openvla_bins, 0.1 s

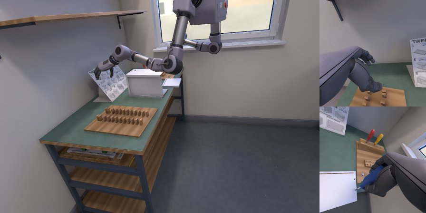R 133 -453 1674, 11 89 44, -67 -26 69, 36, tips 15 18 124, 22 69 125, 5 69 125, -13 69 122, -31 63 109. L -362 -204 1153, -20 66 73, 97 2 24, 65, tips 15 -6 124, 24 -87 125, 5 -87 125, -14 -86 122, -36 -87 109. Base. Camera 1417, -11 -88 -47

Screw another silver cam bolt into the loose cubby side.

128 128 128 128 128 128 56 128 128 128 128 128 128 128 128 128 128 128 128 128 128 128 128 128 128 128 128 128 173 128 128 128 128 128 128 128 128 128 128 128 128 128 128 128 128 128 128
